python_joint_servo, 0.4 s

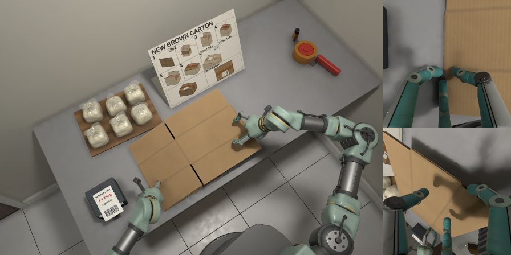R joints 87 70 -78 115 -122 87 32, 506 -334 126, 41 20 -89, -90 24 -36, 84, tips 0 -48 147, 49 22 146, -42 24 147. L joints 82 34 -90 105 -136 78 -13, 564 80 22, 36 -25 -90, 34 -86 38, 23, tips 0 19 146, 16 -9 146, -11 -17 145. Torso joints 271. Base. Camera 273 124 1252, 31 -26 -92, -65 -76 0
right.servo_j([1.520, 1.228, -1.360, 2.011, -2.123, 1.523, 0.553])
right.gripper.move(0.084)
right.move_thumb(0.000, -0.048, 0.147)
right.move_index(0.049, 0.022, 0.146)
right.move_middle(-0.042, 0.024, 0.147)
left.servo_j([1.434, 0.590, -1.572, 1.828, -2.378, 1.370, -0.226])
left.gripper.move(0.023)
left.move_thumb(0.000, 0.019, 0.146)
left.move_index(0.016, -0.009, 0.146)
left.move_middle(-0.011, -0.017, 0.145)
torso.move(0.271)
base.move(0.000, 0.000, 0.000)

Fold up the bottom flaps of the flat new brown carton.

right.servo_j([1.502, 1.207, -1.352, 2.021, -2.121, 1.495, 0.603])
right.gripper.move(0.059)
right.move_index(0.006, 0.023, 0.138)
right.move_middle(-0.041, 0.024, 0.147)
left.servo_j([1.427, 0.579, -1.566, 1.827, -2.379, 1.362, -0.212])
left.gripper.move(0.034)
left.move_thumb(0.000, 0.020, 0.146)
left.move_index(0.017, -0.010, 0.146)
left.move_middle(-0.037, 0.008, 0.146)
